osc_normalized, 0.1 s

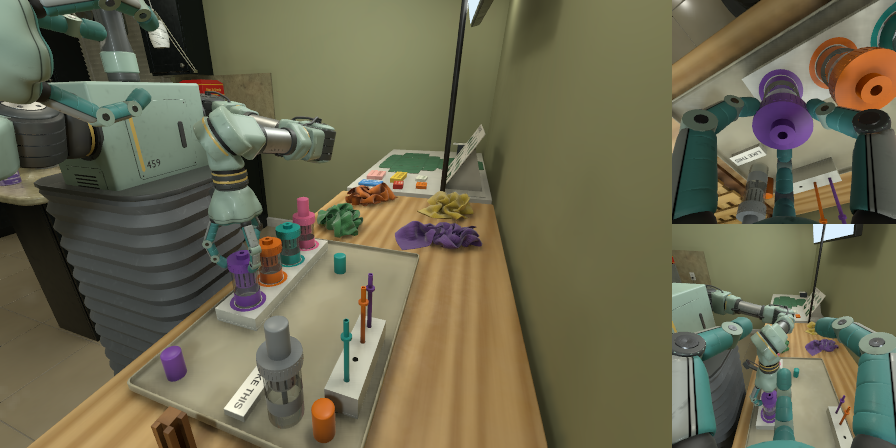R 399 -275 475, 0 100 0, 89 0 -46, 71, tips 0 -44 146, 37 22 146, -38 22 146. L 365 -104 130, 0 1 -100, -4 100 1, 53, tips 0 33 146, 30 -17 146, -31 -17 146. Base. Camera 739 -537 431, -35 85 -39, 93 37 -2

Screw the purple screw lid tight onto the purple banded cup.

[0.000, -0.003, -0.001, 0.000, 0.000, 0.000, -0.01, 0.000, 0.000, 0.000, 0.000, 0.000, 0.000, 0.000, 0.000, 0.000, -0.002, -0.001, -0.006, 0.000, 0.000, 0.000, 0.46, 0.000, 0.000, 0.000, 0.000, 0.000, 0.000, 0.000, 0.000, 0.000, 0.000, 0.000, 0.000]
